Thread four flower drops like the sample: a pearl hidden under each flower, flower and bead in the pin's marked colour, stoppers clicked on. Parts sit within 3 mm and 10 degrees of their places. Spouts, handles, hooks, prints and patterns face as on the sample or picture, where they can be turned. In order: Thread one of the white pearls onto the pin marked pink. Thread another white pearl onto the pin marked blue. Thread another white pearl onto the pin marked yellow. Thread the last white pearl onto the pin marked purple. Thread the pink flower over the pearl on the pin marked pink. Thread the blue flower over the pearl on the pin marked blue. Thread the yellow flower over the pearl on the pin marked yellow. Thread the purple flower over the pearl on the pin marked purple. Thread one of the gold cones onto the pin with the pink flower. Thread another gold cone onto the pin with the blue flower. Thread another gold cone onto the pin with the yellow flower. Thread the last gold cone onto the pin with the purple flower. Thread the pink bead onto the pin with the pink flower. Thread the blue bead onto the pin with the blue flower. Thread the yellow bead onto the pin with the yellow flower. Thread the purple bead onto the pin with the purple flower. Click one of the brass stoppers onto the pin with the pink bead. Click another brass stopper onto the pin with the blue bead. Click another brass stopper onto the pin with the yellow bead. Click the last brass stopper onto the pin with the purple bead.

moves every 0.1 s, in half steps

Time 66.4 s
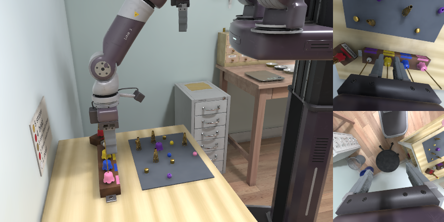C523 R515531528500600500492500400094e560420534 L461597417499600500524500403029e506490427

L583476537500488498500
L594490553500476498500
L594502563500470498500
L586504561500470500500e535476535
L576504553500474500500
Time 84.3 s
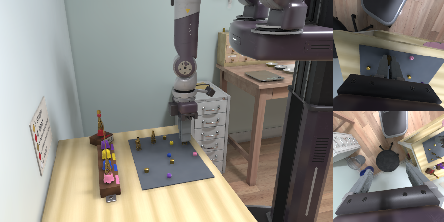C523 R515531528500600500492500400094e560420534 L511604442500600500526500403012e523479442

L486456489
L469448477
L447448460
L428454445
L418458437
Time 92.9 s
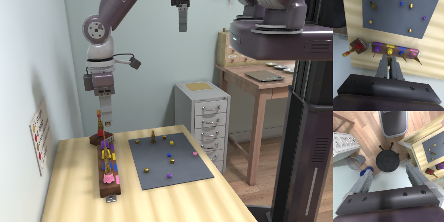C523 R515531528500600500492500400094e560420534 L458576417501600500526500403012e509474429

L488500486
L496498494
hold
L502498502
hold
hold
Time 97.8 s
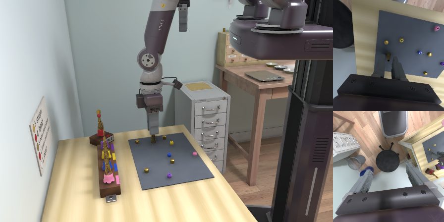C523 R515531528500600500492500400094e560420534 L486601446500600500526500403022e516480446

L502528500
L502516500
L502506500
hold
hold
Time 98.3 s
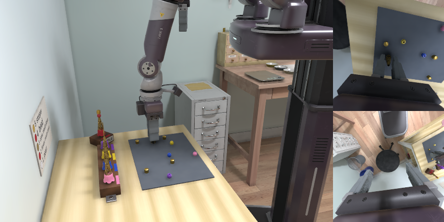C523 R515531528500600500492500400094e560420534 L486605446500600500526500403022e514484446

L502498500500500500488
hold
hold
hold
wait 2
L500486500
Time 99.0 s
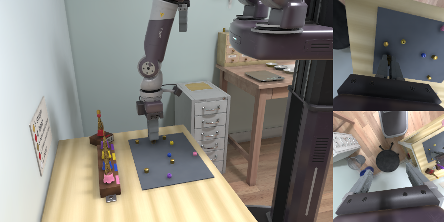C523 R515531528500600500492500400094e560420534 L486605446500600500526500403012e514484446

L498472498
L486450493
L471436485
L447428474
L431430464
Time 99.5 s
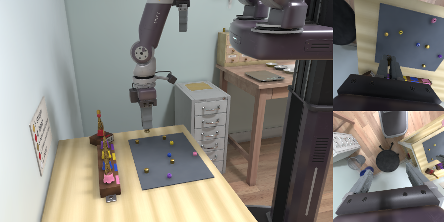C523 R515531528500600500492500400094e560420534 L482594444500600500526500403012e515475443

L421432461
L421436461
L427444463
L433454464
L443474470
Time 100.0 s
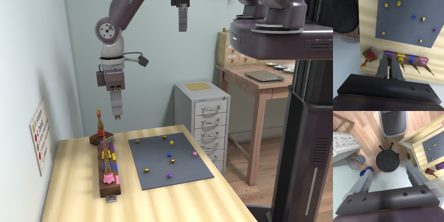C523 R515531528500600500492500400094e560420534 L461577433501600500526500403012e511472438

L451490474
L467500483
L480500491
L492498496
hold
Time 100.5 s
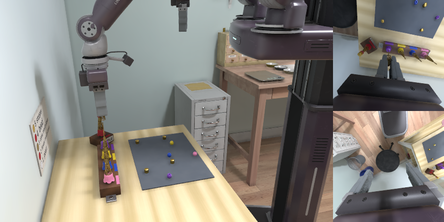C523 R515531528500600500492500400094e560420534 L452577429501600500526500403012e507477435

hold
hold
L502504500
L502514500
L502528500
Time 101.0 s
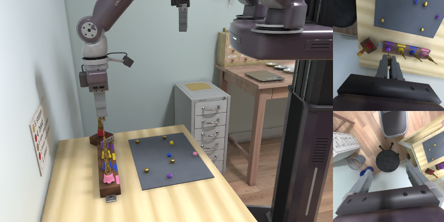C523 R515531528500600500492500400094e560420534 L452578429500600500526500403012e506477435

L502538502
L502544502
L502544500
L502544500
L502540500
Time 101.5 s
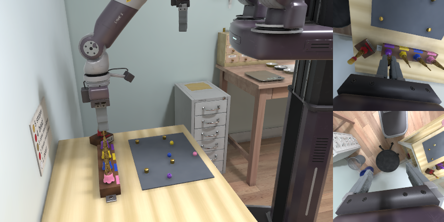C523 R515531528500600500492500400094e560420534 L452589429501600500526500403012e504486435

L502528502
Re498500502 L502516500e504520502
L502506500
hold
L502498502
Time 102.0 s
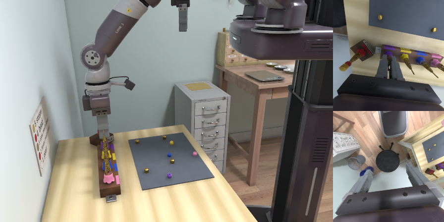C523 R515531528500600500492500400094e560420534 L452594429500600500526500403012e504491435

hold
L502498500500500502510
L502498500
L502498500500500500500
hold
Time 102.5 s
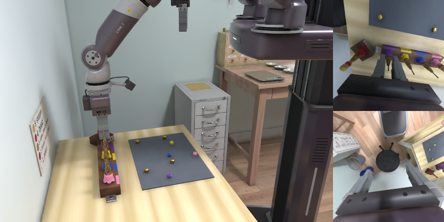C523 R515531528500600500492500400094e560420534 L452594429500600500526500403022e504490435

L504498502
L514494503
L530492507
L558492510
L586494509
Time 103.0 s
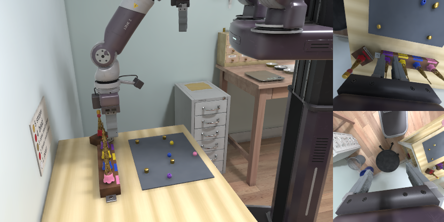C523 R515531528500600500492500400094e560420534 L460593430500600500526500403022e507486436

L604502500
L614512492
L616518490
L618520490
L616520488
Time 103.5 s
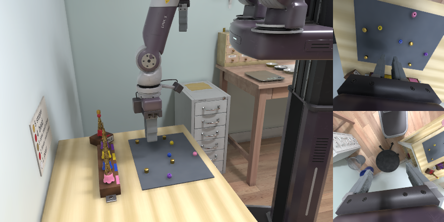C523 R515531528500600500492500400094e559420534 L489597428499600500526500403022e517477434

L616520488
L608518490
L598516492
L580512493
L564508494
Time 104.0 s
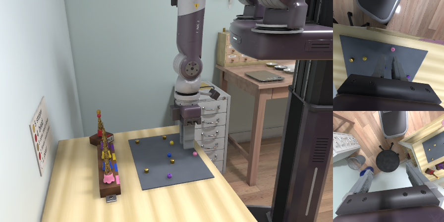C523 R515531528500600500492500400094e559420534 L513602426500600500526500403022e525476430

L542506496
L526502497
L514500499
hold
hold
L502508500
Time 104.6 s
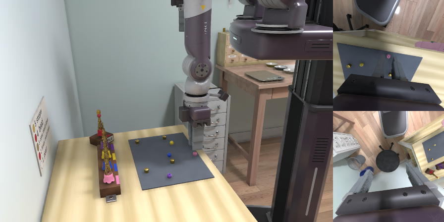C523 R515531528500600500492500400094e559420534 L518602426500600500526500403022e527476429

L502518500
L502524500e482524495
L500526500e474524493
L502520500e478520495
L502512500e486514497
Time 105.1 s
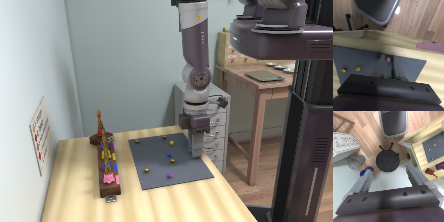C523 R515531528500600500492500400094e559420534 L518608426500600500526500403022e522481427

L504504502
hold
hold
L500498500500500500488
hold
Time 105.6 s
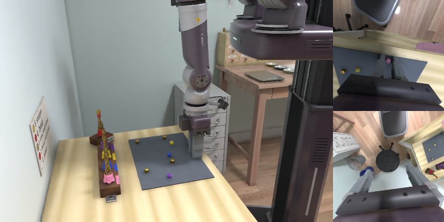C523 R515531528500600500492500400094e559420534 L518609426500600500526500403013e521482427

hold
hold
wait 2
Re500500500 L502486500e496488500
Re500500502 L498472498e490472496
Re502500500 L484456489e486458491
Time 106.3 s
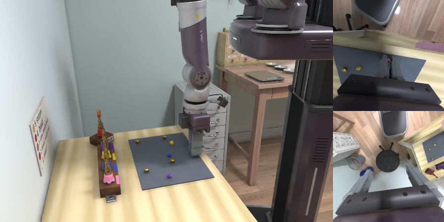C523 R515531528500600500492500400094e559420534 L518607426500600500526500403012e521479427

Re502500502 L467448477e485450485
Re500502500 L443448462e477452475
Re500502500 L422454449e461460465
L414458443e469468467
L412458441e487476474
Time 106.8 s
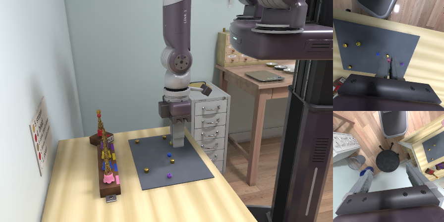C523 R515531528500600500492500400094e560420534 L505595417500600500526500403012e514468420

L410456439e495486478
L414458441e493492480
L412456441e487498480
L412458441
L418466445
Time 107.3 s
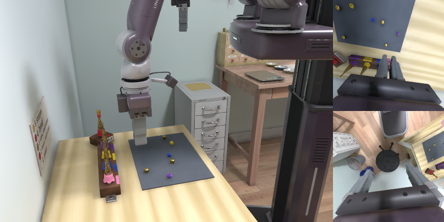C523 R515531528500600500492500400094e560420534 L482584401501600500526500403012e512467415

L426474451
L438484458
L453494468
L467498479
L480498487
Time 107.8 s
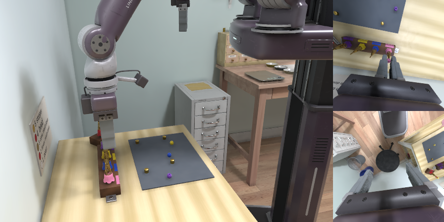C523 R515531528500600500492500400094e560420534 L465580389501600500526500403012e508473411

hold
hold
L502498502
hold
hold
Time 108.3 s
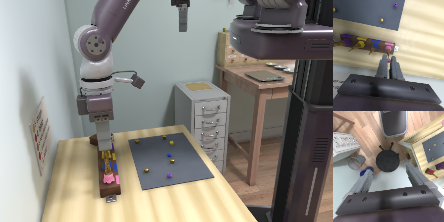C523 R515531528500600500492500400094e560420534 L463580388500600500526500403012e507474410

L502502502
L504506504
L504508504
L504508502
L502508502
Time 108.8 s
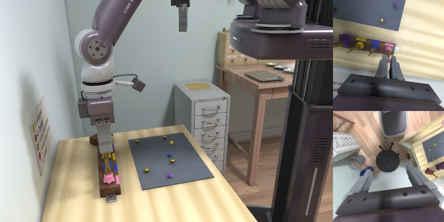C523 R515531528500600500492500400094e560420534 L464582388500600500526500403012e507475410

L502508502
hold
hold
hold
hold
L502506502
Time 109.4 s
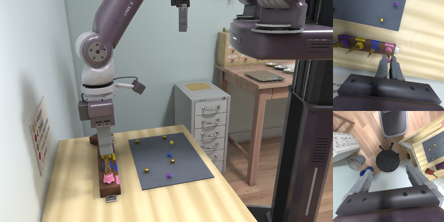C523 R515531528500600500492500400094e560420534 L464583388500600500526500403012e507476410

L502514502
L502516500
L502512500
L502506502
hold
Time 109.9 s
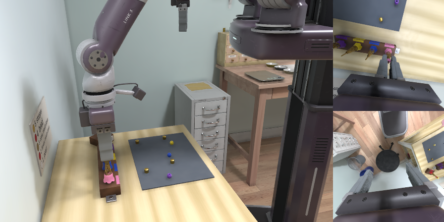C523 R515531528500600500492500400094e560420534 L464587388500600500526500403012e506479410

L502498502
hold
L502498500500500500509
hold
L502498502
hold
L504496504
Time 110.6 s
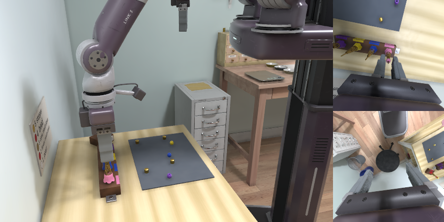C523 R515531528500600500492500400094e560420534 L464587388500600500526500403021e506480410

L514496505
L530496509
L551500522
L570506542
L576518563
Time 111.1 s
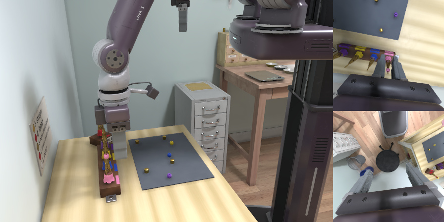C523 R515531528500600500492500400094e560420534 L473588392500600500526500403021e509474411

L575530577
L571538585500500500500
L569538586
L567534580
L561530570
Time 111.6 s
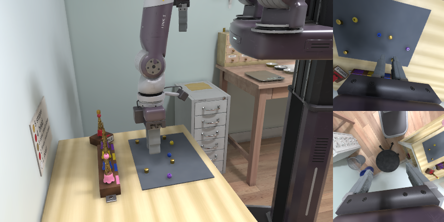C523 R515531528500600500492500400094e560420534 L490597413500600500526500404021e510473421

L550524558
L540520547
L527512531e505510522
Re506504500 L517506519e509508516
L508502510e506504508
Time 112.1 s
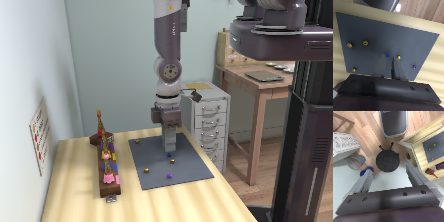C523 R515531528500600500492500400094e561421534 L499602424500600500526500403021e510476428

Le500502502
hold
hold
L502506500
Re500498500 L502514500e504518502
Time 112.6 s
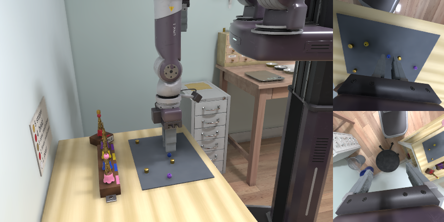C523 R515531528500600500492500400094e560421534 L499603425500600500526500403021e510477428

Re498496500 L502522500e508526502
Re496496500 L502526500e508530502
L502522500e504524500
Re502500500 L500512500e506516502
hold
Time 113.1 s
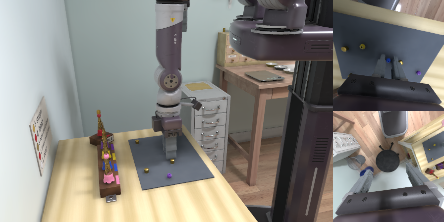C523 R515531528500600500492500400094e560421534 L499609424500600500526500403021e511483428

hold
L504500502
L502500502500500500489
hold
hold
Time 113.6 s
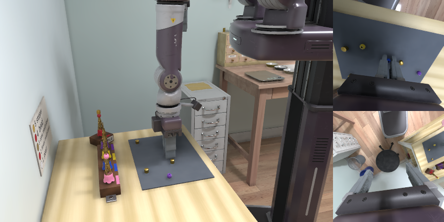C523 R515531528500600500492500400094e560421534 L499609425500600500526500403012e512483428

hold
hold
L502498500
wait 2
L502486500
L500474498
L488456492
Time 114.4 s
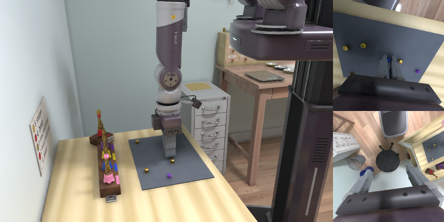C523 R515531528500600500492500400094e560421534 L499607424500600500526500403012e512481428

L474442487
L453438474
L435442462
L424446457
L422446457
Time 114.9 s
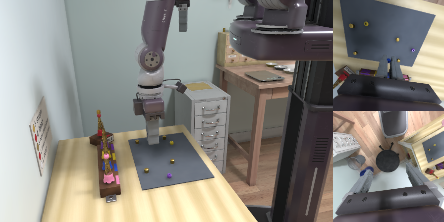C523 R515531528500600500492500400094e560421534 L488593418500600500526500403012e513471425

L420444457
L424448457
L431458460
L437470464
L447484470
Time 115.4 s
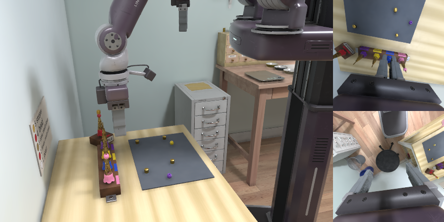C523 R515531528500600500492500400094e560420534 L467580406500600500526500403012e510471421

L457494476
L471498485
L484498491
L494498496
hold
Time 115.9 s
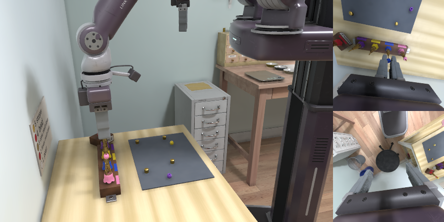C523 R515531528500600500492500400094e560420534 L460580401500600500526500403012e507475419

hold
L502502502
L502506504
L502510502
L502510502
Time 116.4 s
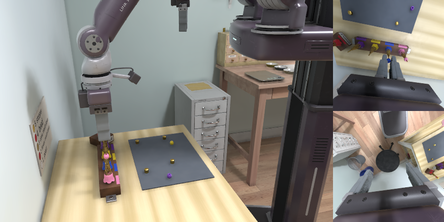C523 R515531528500600500492500400094e560420534 L460582401500600500526500403012e507476419

L502510502
L502508502
L502512500
L502516500
L502516502
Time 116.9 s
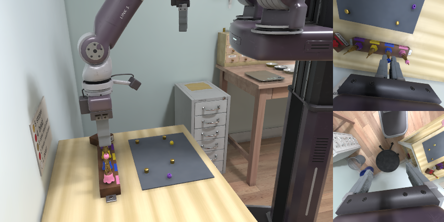C523 R515531528500600500492500400094e560420534 L460585401500600500526500403012e506479419

L502512502
hold
hold
hold
hold
L502498502500500500509
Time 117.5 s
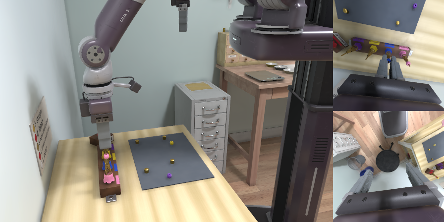C523 R515531528500600500492500400094e560420534 L460587401500600500526500403015e505480419

hold
L504498502
L514498503
L528496509
L549498520
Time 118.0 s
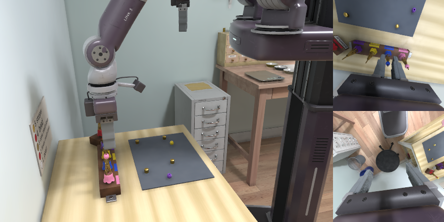C523 R515531528500600500492500400094e560420534 L463587403500600500526500403021e506479419

L567502536
L574512555
L573522571
L571530577
L571532579
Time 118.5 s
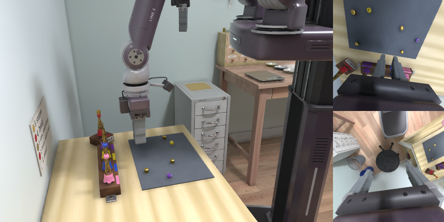C523 R515531528500600500492500400094e560421534 L481593419500600500526500404021e511473426

L571532579
L571530579
L565526574
L556524564
L546520552
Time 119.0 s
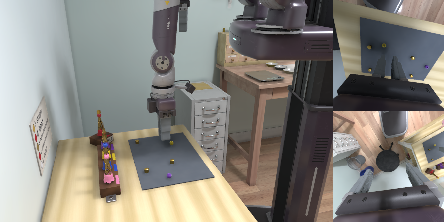C523 R515531528500600500492500400094e560421534 L497600438500600500526500404021e512475438

L537516541500500500500
Re500498500 L525510527e511508522
L515504515e512504514
L506500508e508500506
Le502500502
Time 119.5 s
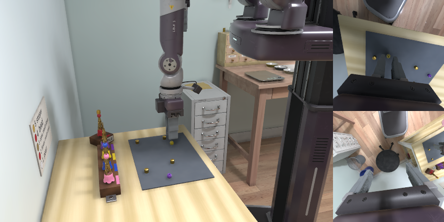C523 R515531528500600500492500400094e560421534 L501602443500600500526500403021e514476444

hold
hold
L502508500
Re500498500 L502516500e504518500
Re500498500 L502524500e506526500
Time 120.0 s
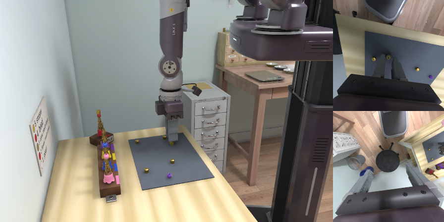C523 R515531528500600500492500400094e560421534 L501605443500600500526500403021e514478444

Re498498500 L502526500e502528500
L502520500
L502512500
hold
hold
